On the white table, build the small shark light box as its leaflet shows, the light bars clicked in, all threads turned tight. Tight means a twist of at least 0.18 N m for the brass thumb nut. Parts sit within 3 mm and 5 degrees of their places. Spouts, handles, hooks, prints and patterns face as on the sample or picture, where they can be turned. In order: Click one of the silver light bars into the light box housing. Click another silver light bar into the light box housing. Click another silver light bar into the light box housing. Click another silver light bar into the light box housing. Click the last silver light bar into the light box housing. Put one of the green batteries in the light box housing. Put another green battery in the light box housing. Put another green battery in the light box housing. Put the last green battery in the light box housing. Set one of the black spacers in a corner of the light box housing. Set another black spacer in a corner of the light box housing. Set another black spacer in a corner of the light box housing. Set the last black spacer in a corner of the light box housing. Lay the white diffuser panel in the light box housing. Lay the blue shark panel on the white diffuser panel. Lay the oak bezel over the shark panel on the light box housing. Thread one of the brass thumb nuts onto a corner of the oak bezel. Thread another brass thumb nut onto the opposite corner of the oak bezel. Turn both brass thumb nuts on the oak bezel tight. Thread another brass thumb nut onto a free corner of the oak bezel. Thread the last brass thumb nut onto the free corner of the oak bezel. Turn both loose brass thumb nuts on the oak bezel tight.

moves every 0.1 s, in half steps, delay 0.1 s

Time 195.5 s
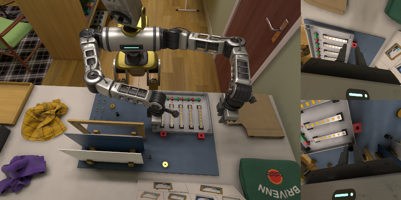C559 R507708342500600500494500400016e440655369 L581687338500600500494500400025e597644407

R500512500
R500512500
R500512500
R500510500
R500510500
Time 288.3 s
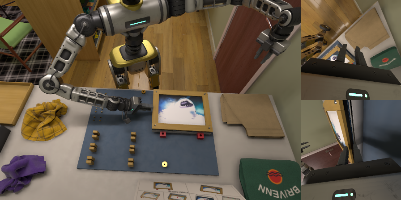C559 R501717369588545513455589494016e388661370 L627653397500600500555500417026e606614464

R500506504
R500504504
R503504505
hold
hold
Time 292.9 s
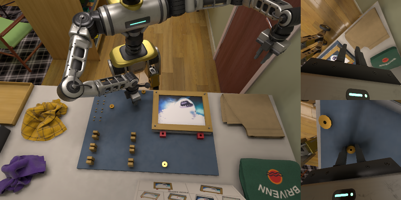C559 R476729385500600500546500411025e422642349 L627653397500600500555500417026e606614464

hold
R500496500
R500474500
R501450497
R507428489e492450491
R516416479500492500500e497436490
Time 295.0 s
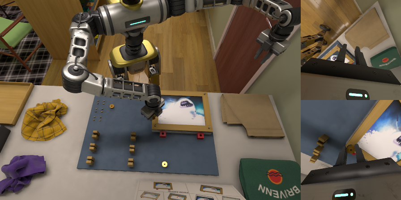C559 R504702346500600500560500580025e436622347 L627653397500600500555500417026e606613464

R516516477
R510512485497496499500
hold
R500500500500500500500
hold
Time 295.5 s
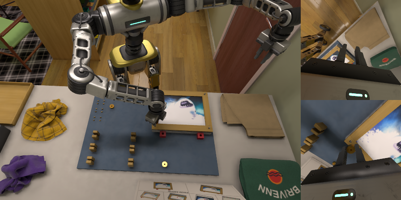C559 R506705342501600499554500584025e438624347 L627653397500600500555500417026e606613464

hold
R500510500500488500500
R498522501500474500500e507506500
R498530501500466500500
R500532500500462500500
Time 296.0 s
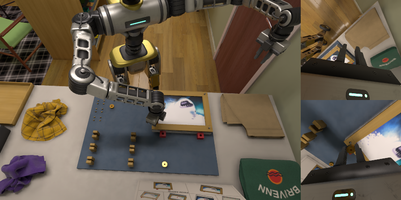C559 R506708343500600500543500590025e439625347 L627653397500600500555500417026e606614464

R497530499499466503500
R497524499498476501500
R500516500500488500500
R501514502
R501514502
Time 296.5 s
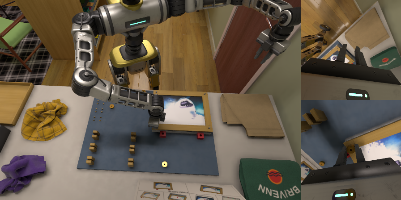C559 R506714342500600500522500598025e440629347 L627653397500600500555500417026e606614464

R498514501500500500500
hold
R498504501
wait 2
L477510500500490500500
L450522501500480500500
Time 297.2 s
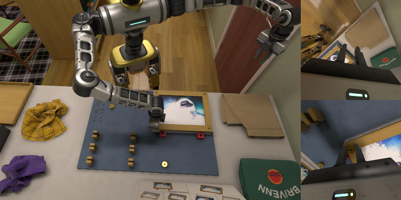C559 R506716342500600500522500598025e441630348 L627653397500600500555500417026e606614464

L426534504500470500500
L412540505500464500500
L407542503500460500500
L406542501500460500503
L404542503501460502500
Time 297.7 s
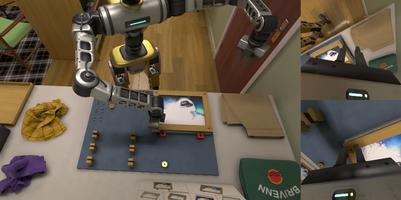C559 R506716342500600500522500598025e441630348 L605663398501600500578499438027e606618470

L404542503499460503500
L404542503498460501500
L407542503500460500500e501494478
L407544503501460502500
L406542501501460502500
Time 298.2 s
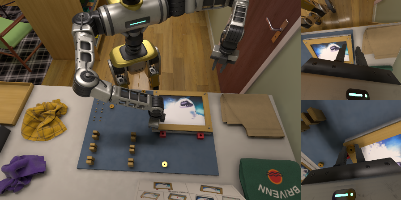C559 R506716342500600500522500598025e441630348 L579675399501600500595499470029e606617465

L405542504500460500500
L405542504498460501503
L405542504499460503500
L404542503501460502500e485500411
L404542503500458500500e478506402
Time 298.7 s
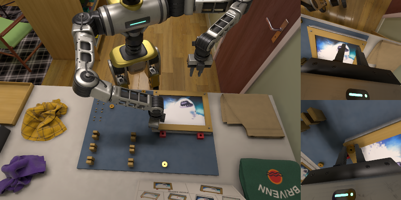C559 R506716342500600500522500598025e441630348 L556685400500600500600500502032e605618451

L407542503500458500500e469512400
L407542503498460501500
L404542503498460501500
L404542503501460502500
L407542503501458502503
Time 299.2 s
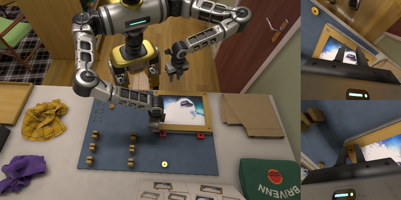C559 R506716342500600500522500598025e441630348 L528698401500600500591500541032e593625419

L407542503500458500500
L404542503500460500500e419552424
L404542503498460501500e414554436
L407544503498460501500e414560451
L417546504500462500500e420560466
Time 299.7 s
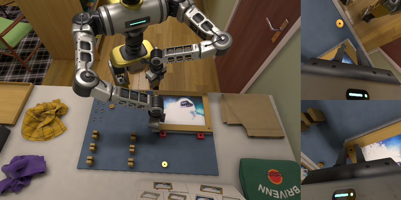C559 R506716342500600500522500598025e441630348 L505708402500600500572499569035e575637402

L430546504500466500500e434552478
L454546501500480500500
L477542500
L493526500
hold
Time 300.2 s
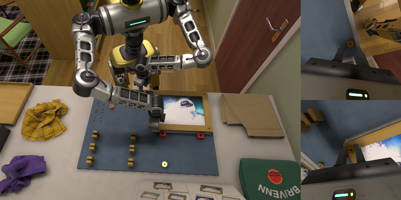C559 R506716342500600500522500598025e441630348 L489721403501600501555499584035e559650397

hold
hold
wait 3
L501500497
hold
hold
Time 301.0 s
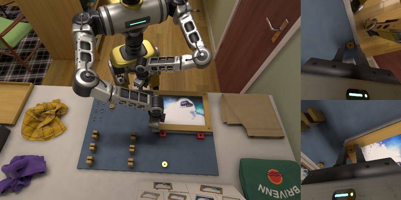C559 R506716342500600500522500598025e441630348 L489721403501600500555499584035e559650397

hold
L500514500499500503500
L499530498
L499534498
L500528500
L500518500
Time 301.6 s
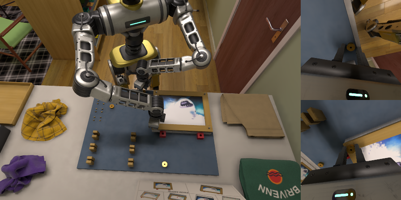C559 R506716342500600500522500598025e441630348 L489726402499600500555500584035e559653399

L500510500500498500465
hold
L500500500500500500500
hold
L502496499
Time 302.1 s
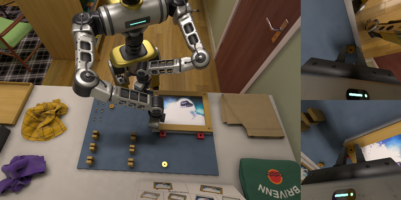C559 R506716342500600500522500598025e441630348 L489729403499600500554500584025e559654399

L504472500
L513446502500498500500e517466493
L539436507500486500500
L571440514500472500500
L592458518500464500500
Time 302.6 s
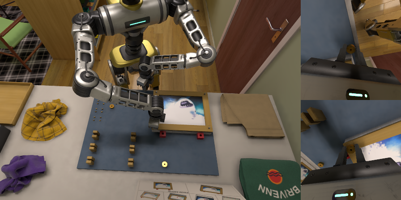C559 R506716342500600500522500598025e441630348 L498716404499600500545501589025e569647401

L602476520502462499500
L604484520502460499500e596470578
L605484518502460499500e593462589
L606482510502460499500e584462601
L608482502502458499500e573462610
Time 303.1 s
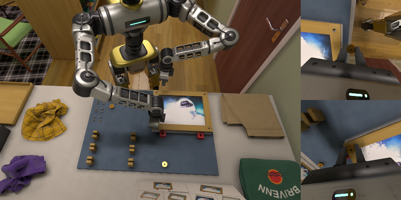C559 R506716342500600500522500598025e441630348 L523711408499600500514500599025e590640418

L609484492499458498500e560460611
L608484486500458500500
L606484475502458499500
L604482467502460499500
L600482461499460498500
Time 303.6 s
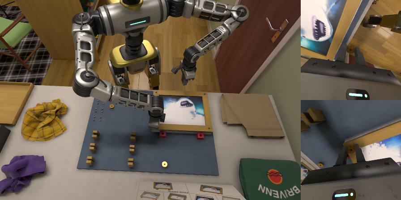C559 R506716342500600500522500598025e441630348 L551707405499600500475499597025e605631446

L598484457499460498500
L595488456502458499500
L589492458502458499500
L565504469499472498500
L542514480499488498500
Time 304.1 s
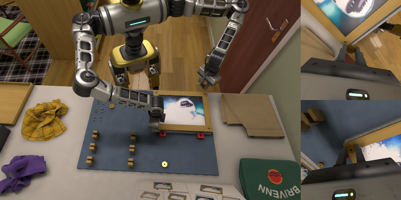C559 R506716342500600500522500598025e441630348 L577704393499600500440499580025e606628456

L520514491
hold
hold
hold
hold
hold
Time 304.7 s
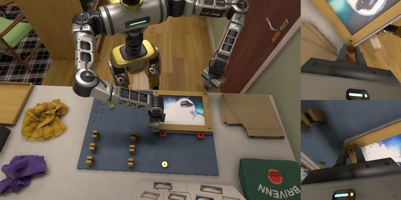C559 R506716342500600500522500598025e441630348 L580705392500600500439500579025e606628455

hold
L497500499
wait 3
L500512500500490500500
L502524499500482500500e500504496
L502530499500476500500e498504489
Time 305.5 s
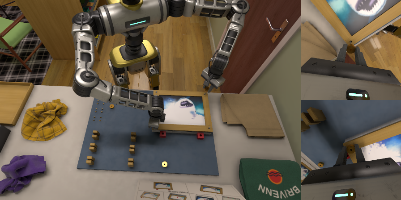C559 R506716342500600500522500598025e441630348 L579706392500600500437500578025e606629455

L502530499500474500500
L500526500498480501500
L500520500498488501500
L500516500500494500500
L499514498
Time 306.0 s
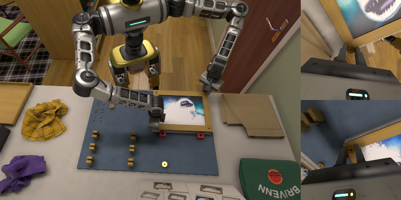C559 R506716342500600500522500598025e441630348 L580714392499600499424500564025e606631453

L500514500
L501512502
hold
hold
L500500500
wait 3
R498504501500544500504 L500502500500544500504
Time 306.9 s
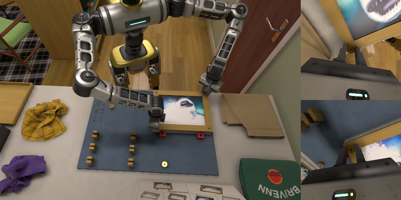C559 R506716342500600500522500598025e441630348 L579716392499600500423500564025e606632452

R498504501500588500500 L500504500500586500500
R498504501500606500500 L500504500500604500500
R497504499501606502500 L500504500500606500500e499492491
R497504499501608502500 L500504500500606500500
R497504499500608500500 L500504500500606500500
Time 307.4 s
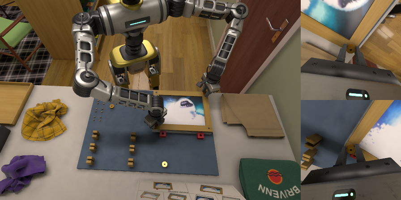C559 R506716343500600500579500561025e441631348 L579716392499600500482500598025e606631452

R497504499500608500500e504496500 L500504500500606500500
R497504499501608502500 L500504500500606500500
R497504499500608500500 L500504500498606501500
R496504498500608500500 L500504500498606501500
R495504499501608502500 L500504500498606501500e499496494
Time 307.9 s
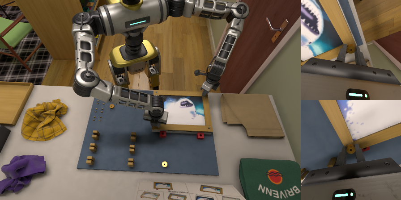C559 R506716343500600500591500459025e441630348 L579716392499600501578500562025e606630451

R495504499501608502500 L500504500498606501500
R495504499501608502500 L500504500498606501500
R495504499501608502500 L500504500498608501500
R496504500501608502500 L500504500498608501500e500492496
R496504500501608502500 L499504498498606501500
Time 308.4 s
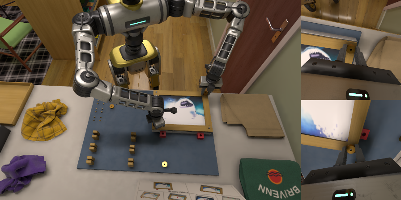C559 R506716342500600500517500402025e441631348 L580716392500600500595500470025e606628450

R494504501501608502500e504496500 L499504498500606500500
R494504501501608502500 L499504498500606500500
R494504501501608502500 L500504500500606500500
R494504501501608502500 L500504500500606500500
R495504503501608502500 L500504500500606500500
